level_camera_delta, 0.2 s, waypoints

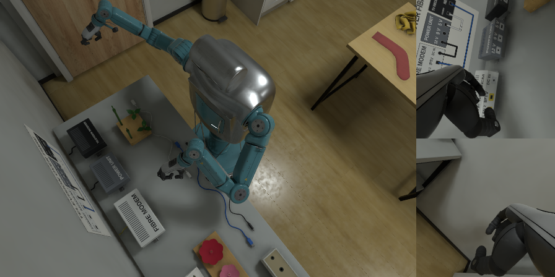R -543 1241 1043, -18 97 19, -81 -4 -59, 16, tips 17 25 107, 17 69 108, 6 44 74. L -88 1230 301, 3 91 -42, 100 0 8, 16, tips 17 -25 106, 17 -69 107, 6 -44 74. Base. Camera 2182, 5 93 38, 100 -6 0

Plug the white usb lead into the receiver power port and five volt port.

R500500499500500500500t500500500i500500499m500500500 L500500499500500500501t500501500i500500500m500500500 B501550504
